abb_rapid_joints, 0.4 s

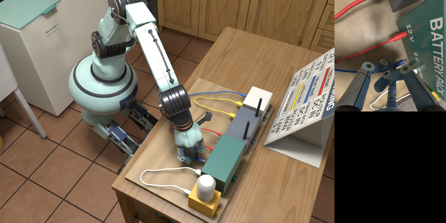R joints 32 23 83 21 51 11, 524 -275 907, 29 3 -96, 58 -80 15, 9, tips 0 2 137, -18 -10 95, -10 13 138. Torso joints 132. Base. Camera 767 -814 1825, -35 55 -76, 86 51 -3
MoveAbsJ [32.4,23.3,83.3,20.8,51.4,10.6], vmax, fine, tool0;
g_MoveTo 9.3;
Set_thumb [0.0,1.6,137.2];
Set_index [-17.6,-10.2,95.3];
Set_middle [-9.5,12.8,137.5];
Set_torso [131.8];
Set_base [0.0,0.0,0.0];

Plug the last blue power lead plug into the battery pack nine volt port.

MoveAbsJ [30.9,24.9,79.5,18.4,53.7,11.9], vmax, fine, tool0;
g_MoveTo 8.4;
Set_thumb [0.0,12.5,128.0];
Set_index [-18.3,-10.0,95.2];
Set_middle [-3.3,2.1,132.5];
Set_base [0.1,0.0,0.0];
